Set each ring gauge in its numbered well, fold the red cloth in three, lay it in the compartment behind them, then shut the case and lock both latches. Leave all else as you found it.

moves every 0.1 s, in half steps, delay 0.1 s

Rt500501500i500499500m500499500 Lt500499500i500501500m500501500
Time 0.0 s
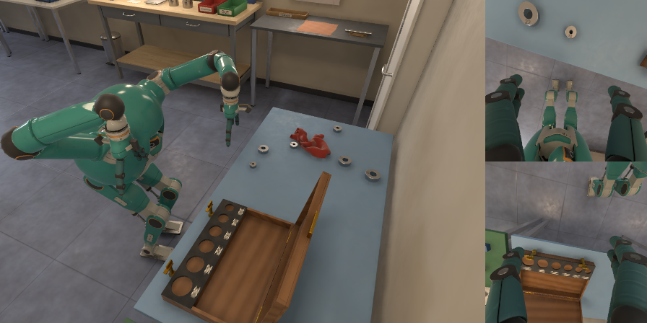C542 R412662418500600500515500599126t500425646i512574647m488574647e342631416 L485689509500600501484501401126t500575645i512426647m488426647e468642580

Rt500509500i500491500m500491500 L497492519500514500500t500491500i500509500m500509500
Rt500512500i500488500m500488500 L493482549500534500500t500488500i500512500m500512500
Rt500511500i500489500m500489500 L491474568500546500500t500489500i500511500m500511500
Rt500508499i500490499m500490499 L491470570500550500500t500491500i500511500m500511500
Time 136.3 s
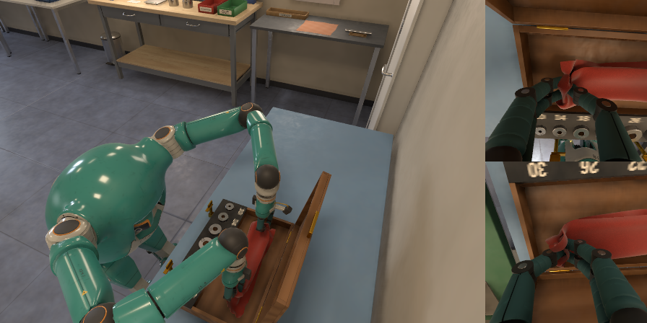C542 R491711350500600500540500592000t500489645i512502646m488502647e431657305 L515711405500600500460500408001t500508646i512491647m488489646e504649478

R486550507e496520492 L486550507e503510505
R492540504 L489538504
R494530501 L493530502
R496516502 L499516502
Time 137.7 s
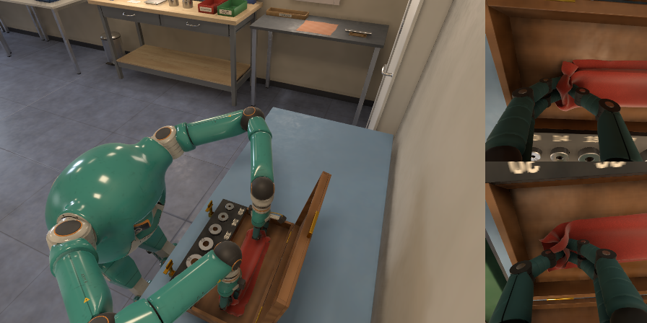C542 R487725350500600500540500592008t500486644i512510645m488510646e430661303 L512724407500600500460500408007t500512644i512488645m488486645e505654480

R498494496t500487501i500516501m500516501 L502492504t500515501i500487501m500488501
R498488496t500496500i500507500m500508500 L502488504t500505500i500495500m500495500
R498476499 L502476504
R500434500 L502434504t500499500m500501500
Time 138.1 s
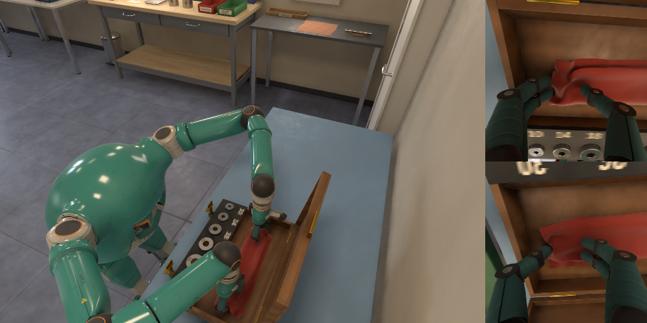C542 R487723349500600500540500592045t500468645i512530647m488530647e429661302 L513723408501600500460500408042t500530645i512471647m488471647e505653481

R500394503501504498500e494450511 L501396508500506500500t500499500
R501396508505522494500 L495400522500526500500
R504422514510542488500 L493424536500546500500
R507440516514552486500 L495444543502554501500
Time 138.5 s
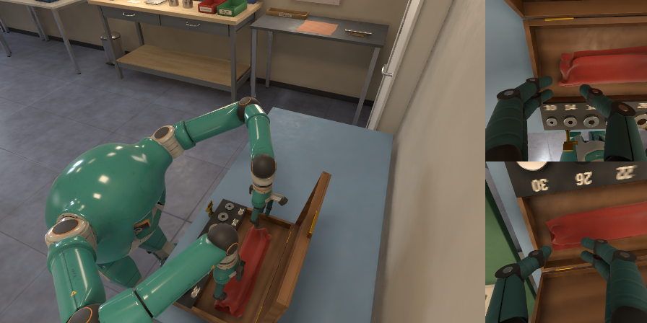C542 R487703350504600502550496586045t500469645i512530647m488530647e427653303 L512703412501600500448500414040t500529645i512472647m488472647e502647484

R506446518514552486500m500499500 L496452546502556501500e485486543
R506448518513552485500 L489458554500556500500e483488548
R505448519513552485500 L483466561500556500500e481496557
R506448518514552486500 L472482578500556500500e475504570
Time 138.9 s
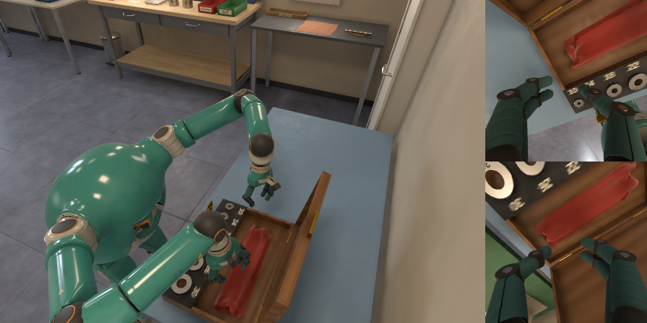C542 R489691355518598508578481559045t500469645i512530647m488530647e423648302 L510693423500600500418500443040t500529645i512472647m488472647e499644494

R506448518513550487500 L461496590500556500500e467510587
R506448521512550486500 L455502598503556500500
R506450521513552485500 L454504599503556500500
R506450521513552485500 L454506599502556501500
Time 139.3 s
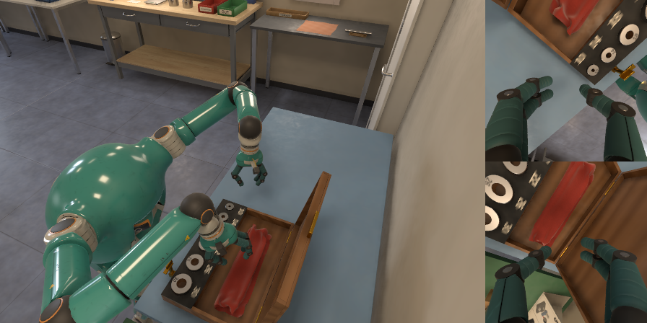C542 R491680359532594507592467523044t500469645i512530647m488530647e420642303 L501692442501600500402501483040t500529645i512472647m488472647e492646512

R506448521513552485500e494466516 L452506598502554501500
R506448521513552485500e496462520 L456506593500552500500
R509448520514550486500 L458504588502550501500
R529438521512542489500 L467504571502540501500
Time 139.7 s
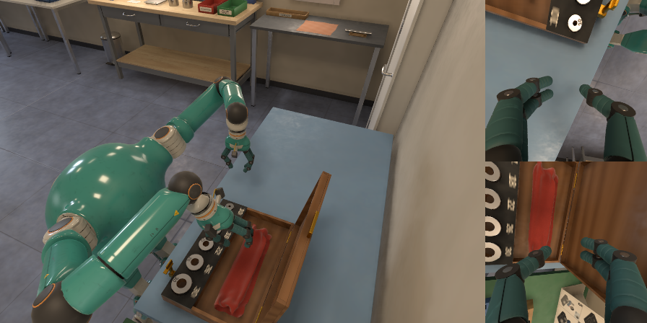C542 R493668363545589501588455484044t500469645i512530647m488530647e419635307 L491693463501600499403501523040t500529645i512472647m488472647e477650532

R552426522506530492500 L477502549502528501500
R573418525504516495500 L490502525502516501500
R589418522 L496500507
R599432509501500498500e552478582 L500500500
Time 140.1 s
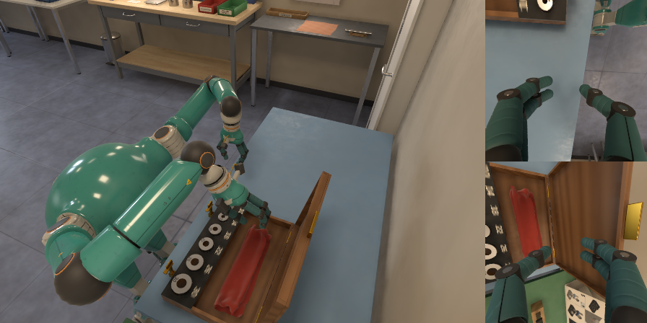C542 R505651368549587496581453465044t500469645i512530647m488530647e426628318 L487694472500600500408500540040t500529645i512472647m488472647e466654541

R603450498
R602474481504498495500
R599500465505496494500
R582514461504498495500
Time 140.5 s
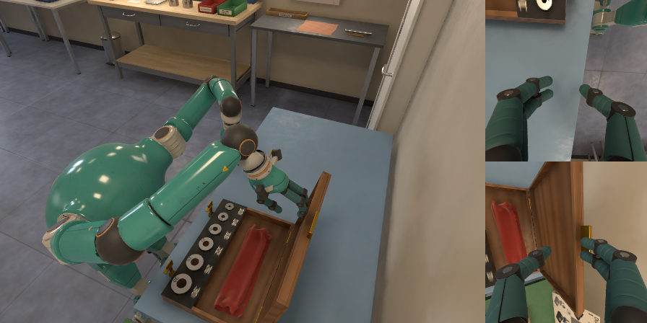C542 R524642368550587498581453465044t500469645i512530647m488530647e438626335 L487694472500600500408500540040t500529645i512472647m488472647e466654541

R558512471503498497500
R533506486
hold
R501500498500500497500
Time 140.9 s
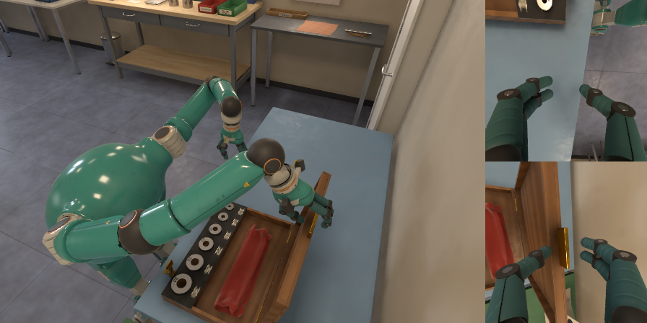C542 R538644362551586501581453465044t500469645i512530647m488530647e445631343 L487694472500600500408500540040t500529645i512472647m488472647e466654541

hold
hold
R499518502 Lt500498500i500503500m500503500
R496534502 Lt500495500i500505500m500505500
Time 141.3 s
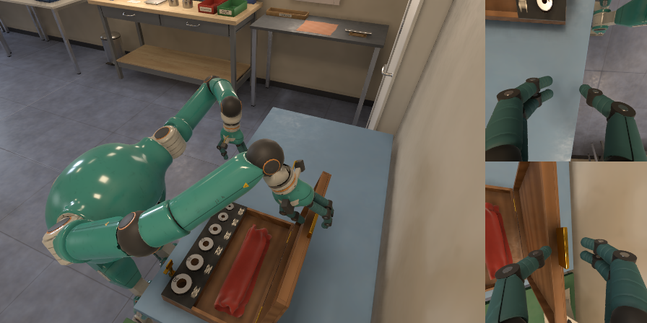C542 R538644362552586501580452465044t500469645i512530647m488530647e445631343 L487694472500600500408500540040t500529645i512472647m488472647e466654541

R493534502e488506467
R486524507e487500471 Lt500496499i500503499m500503499
R470508514499500502500 Lt500488497i500509498m500510498
R452494523499502502500 Lt500496499i500503499m500503499
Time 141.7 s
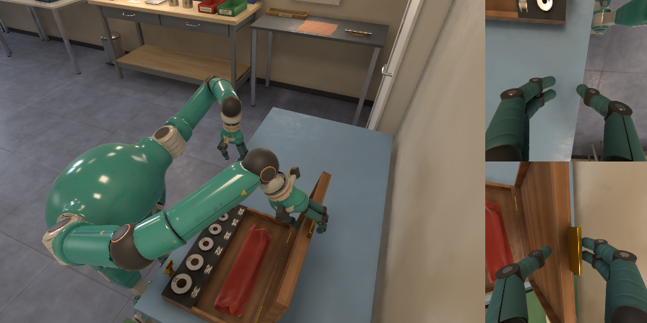C542 R536651362552586501580452465044t500469645i512530647m488530647e443632336 L487694472500600500408500540031t500525645i512476646m488477647e466654541

R433486530496502502500 Lt500492498i500506499m500507499
R420484537495502503500 Lt500506502i500497501m500496501
R410490542493504505500i500497499e464470483
R406496544493504505500e463468488 Lt500506502
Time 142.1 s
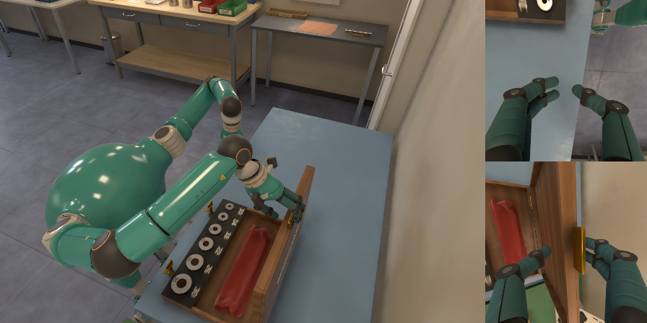C542 R523649368551586498580452465045t500469645i512532647m488530647e437629330 L487694472500600500408500540019t500518644i512481645m488482646e466654541

R403504544492504506500i500497499e471478488
R405512543492504506500e486492491
R414518538492504504500i500498500e491494495 Lm500499500
R424522535492506504500
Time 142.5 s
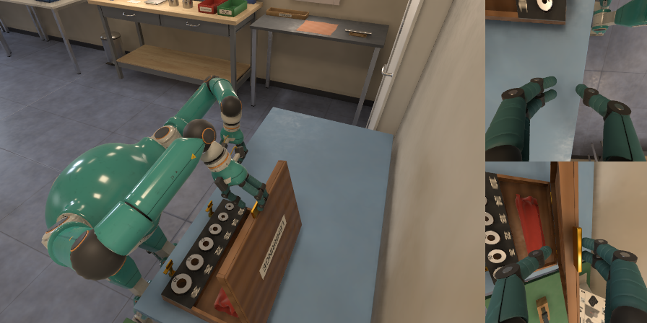C542 R502650378548587491580452465044t500469645i512530646m488530647e431624327 L487693472500600500408500540029t500524645i512478646m488478646e466654541

R431528533491506508500i500500501
R438536531488506508500
R444544529486508507500i500501500
R447552526485510508500
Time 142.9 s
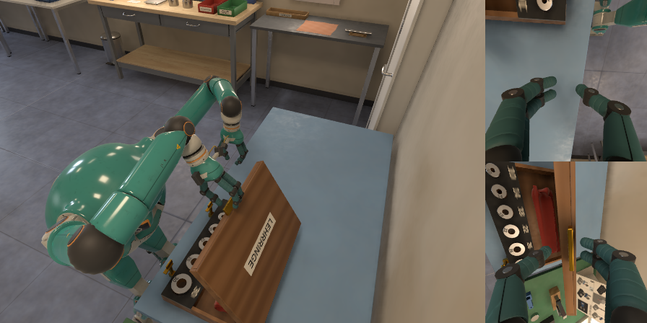C542 R486656385545587482580451465044t500469645i512529647m488530647e430622329 L487694472500600500408500540029t500524645i512478646m488477646e466654541

R449562527485510508500
R449570527484510507500e518492541
R449578527482510506500t500502500e520492548
R447584526483510504500
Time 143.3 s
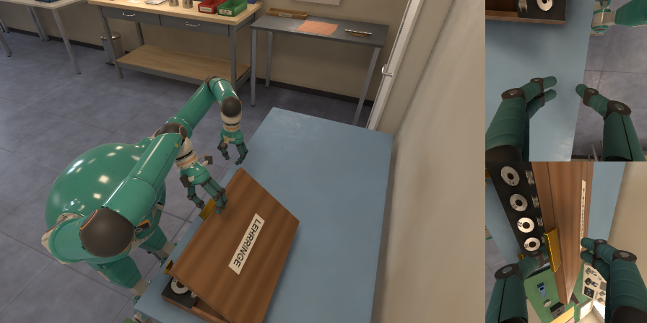C542 R475669390539586468580451465045t500468646i512530646m488530647e433620336 L487694472500600500408500540029t500524645i512478646m488477646e466654541

R451590524483510504500
R461586522485510503500t500502500
R477554515490506502500t500503500
R493518505
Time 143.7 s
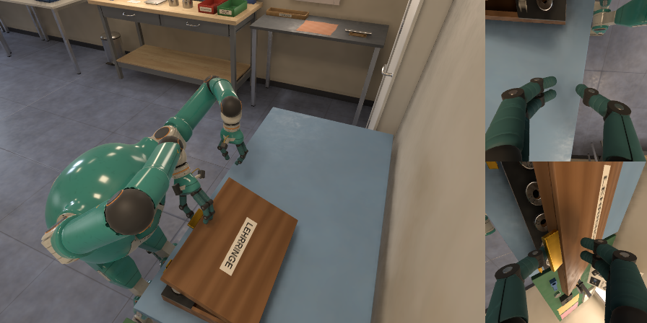C542 R463689395534582453578448466045t500468646i512530646m488530647e440621349 L487694472500600500408500540029t500524645i512478646m488477646e466654541

R498500499500500500500
Rt500503499
hold
R500506500
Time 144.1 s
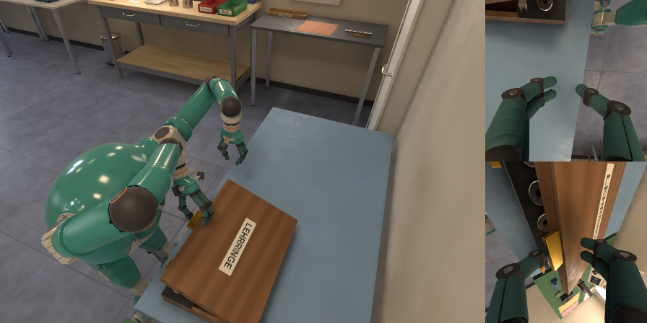C542 R463690395534581453578447466044t500468646i512530646m488530647e441622351 L487694472500600500408500540029t500524645i512478646m488477646e466654541

R488542505498500499500
R478578511498500496500
R478584511
R486572507500500497500
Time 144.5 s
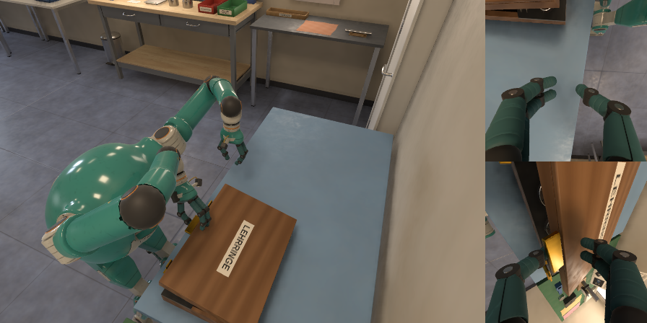C542 R460701397536580452577446467044t500469645i512530646m488530647e444625355 L487694472500600500408500540029t500524645i512478646m488477646e466654541

R492556504500500497500
R496540502e511514522
R499528502
R499518502498500499500
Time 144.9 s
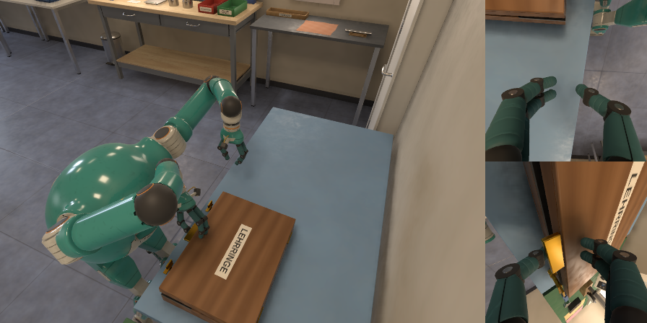C542 R458712398537579452576444467044t500469645i512530646m488530647e449630361 L487694472500600500408500540029t500524645i512478646m488477646e466654541

R500514500
R500510500
R500508500
R500510500
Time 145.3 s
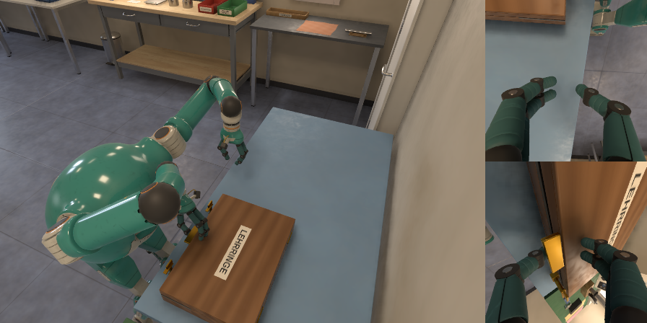C542 R458715398538578451576443467045t500468645i512530646m488530647e450631363 L487694472500600500408500540029t500524645i512478646m488477646e466654541

R500510500
R497510500t500504500i500499501
R492508504i500498501
R486502507502500504500i500496501
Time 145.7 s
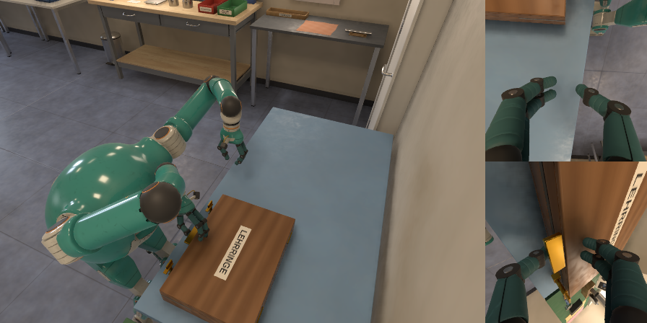C542 R457716398539578451575442468045t500469645i512533646m488530647e450632364 L487693472500600500408500540029t500524645i512478646m488477646e466654541

R474478509508498509500t500499500
R465450510516496516500t500498500i500492500 L497500495
R471436491522494521500i500497499 L481504458
R481442466528494523500i500500499 L464510418
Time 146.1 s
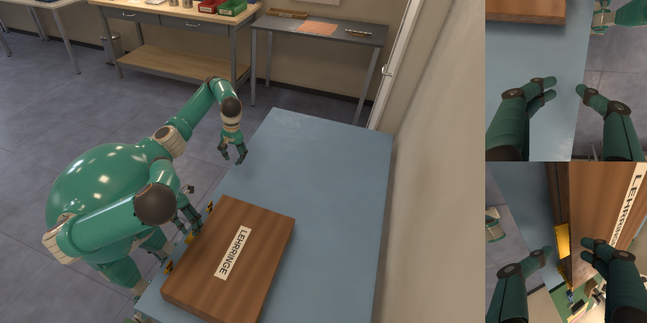C542 R452711400535583456579449465042t500471646i512530647m488530647e448629361 L487694472500600500408500540029t500524645i512478646m488477646e466654541

R483460439529494524500t500499500 L458512400
R477474421528496526500 L457512399e579464412
R474480416528496526500i500501500 L454510399
R474482416529496524500 L454510402
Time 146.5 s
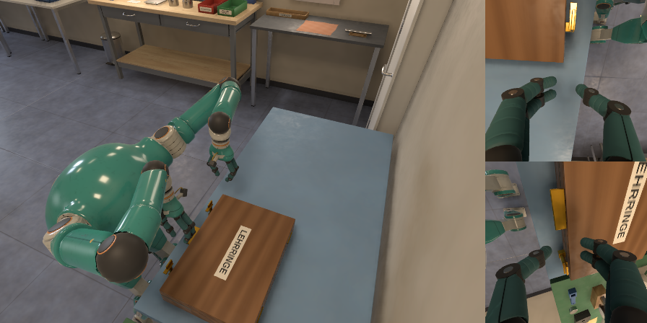C542 R447702389520595476588472461043t500469646i512529646m488530647e439631330 L478696452500600501408500540029t500524645i512478646m488477646e483648526

R474484413528496523500e390548372 L455512400
R474486419525496523500e387542398 L459510409
R484490450515498513500 L474506444
R494496485505500504500 L491504482
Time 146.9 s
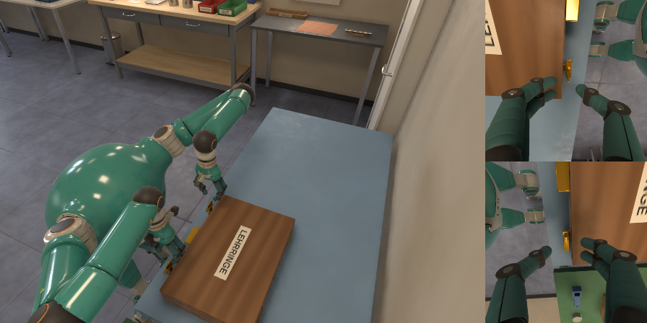C542 R440699370501600500592499460044t500469646i512530646m488530647e416642301 L468698429501600501408500540029t500524645i512478646m488477646e496641500

R500500503499500502500
L502500504499500502500
hold
R500506500t500504500i500496500m500496500 L498504499t500496500i500503500m500504500
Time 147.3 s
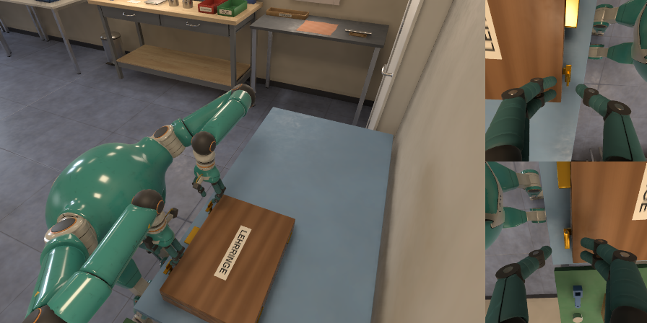C542 R440699370500600500592500460044t500469646i512530646m488530647e413643299 L468699429500600500408500540029t500524645i512478646m488477646e497640497

R502532501500498500500t500505500m500495500 L497532503t500495500i500504500m500505500
R503558500500496500500t500505500i500496500m500495500 L498558506500502500500t500495500e508518499
R501556498t500505500i500496500m500495500 L499556504t500495500i500504500m500505500
R500538500t500505500i500496500m500495500 L499538502t500495500i500504500m500505500
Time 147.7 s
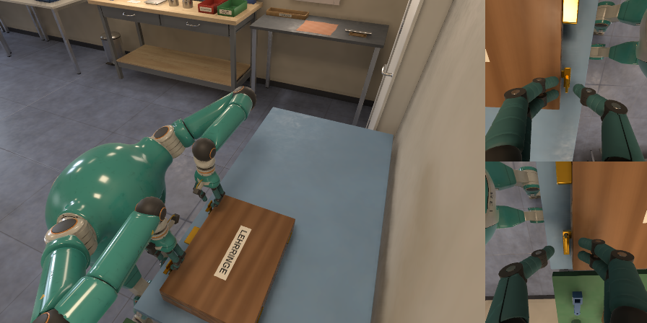C542 R440707369500600500592500462035t500474645i512526646m488525647e415646299 L467707430500600501409500541021t500519645i512481646m488482646e498643497

R500520500t500505500i500496500m500495500 L500518500t500495500i500504500m500505500
Rt500505500i500496500m500495500 L500506500t500495500i500504500m500505500
Rt500505500i500496500m500495500 Lt500495500i500504500m500505500
Rt500505500i500496500m500495500 Lt500495500i500504500m500505500
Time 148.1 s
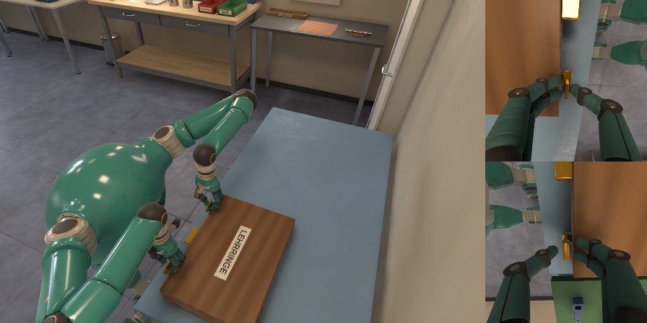C542 R440711369500600500592500462024t500479645i512522646m488520647e416649298 L467710430500600500409500541010t500513645i512485646m488487647e499645496

Rt500505500i500496500m500495500 Lt500495500i500504500m500505500
Rt500505500i500496500m500495500 L500500500t500501500i500504500m500505500
Rt500505500i500496500m500495500 Lt500501499i500504500m500505500
Rt500505500i500496500m500495500 Li500504500m500500499
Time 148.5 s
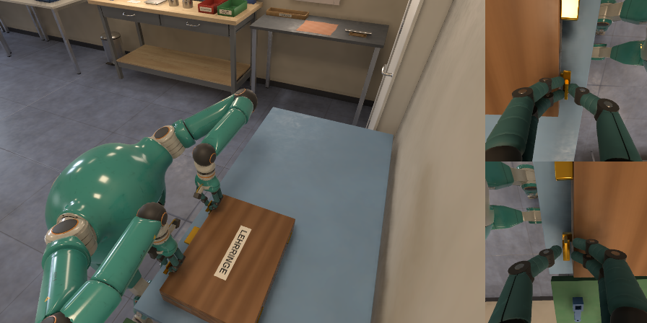C542 R440711369500600500592500462015t500485645i512518646m488515647e416649298 L467710430500600500409500541004t500511646i512489646m488491647e499645496

Rt500505500i500496500m500495500 Li500504500m500500499
R500500500500496500500t500505500i500496500m500495500 L500500500500496500500i500504500
R500500500500476500500t500501500i500496500m500495500 L500500500500476500500t500497499i500501499m500504499
R500500500500452500500i500496501m500495500 L500500500500452500500t500493497i500505497m500507497
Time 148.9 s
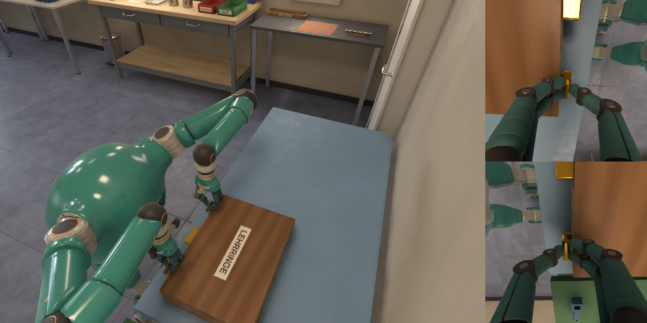C542 R440711369500600500594500465004t500490646i512513646m488509647e416649298 L467710429500600500407500538003t500512645i512492647m488491646e499645496

R500500500500426500500t500499499i500496500m500500499 L500500500500424500500t500488495i500507496m500511496e493486502
R500500500498408499500t500504498i500499499m500498499 L499500502500404500500i500507496m500512495
R498502499498398499500t500509496i500495497m500495497e505512497 L497500500500396500500t500489495i500507497
R498502499498392499500t500514495i500492496m500491497 L497500500499392502500
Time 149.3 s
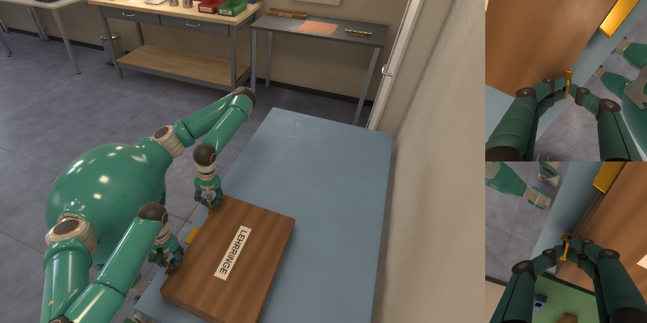C542 R440710369500600500597500523004t500489645i512512647m488507646e418651298 L467711430500600500402500478000t500510645i512494645m488492646e498643497

R498500499501392498500t500514494i500489495m500491496 L498500499499392502500m500512495e490482502
R500500500501398498500i500489496m500491496 L498500499500396500500
R500500500498412499500 L497498497500408500500
R500500500498426499500t500512495e506508499 L497500497499424502500
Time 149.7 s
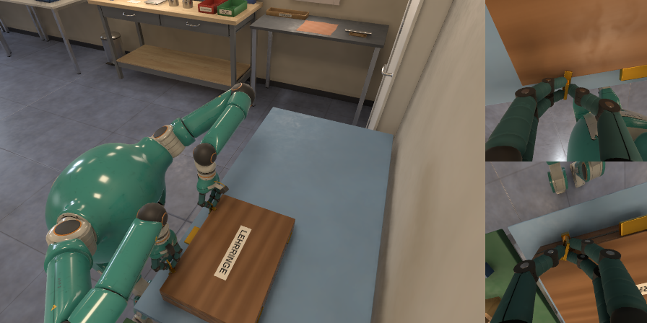C542 R440711369500600500553500585000t500491645i512512646m488506646e418655297 L468710430501600500446501416000t500510644i512493646m488491647e496639497

R500500500500446500500 L497500497499446502500
R498500499500464500500 L495498496500464500500
R498500499500482500500 L495500496500482500500
Lt500491496m500515494
